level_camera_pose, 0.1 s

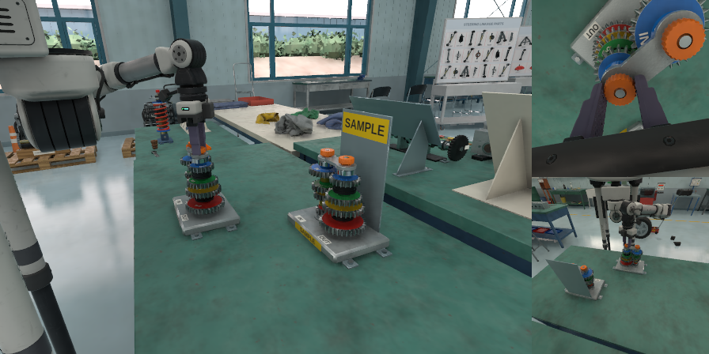R -177 188 739, 1 100 -1, 13 1 99, 32. Base. Camera 389, -1 35 94, 100 3 0
R456547435501600499513501599032 B500500500

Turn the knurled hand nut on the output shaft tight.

R456547435501600499517501598000
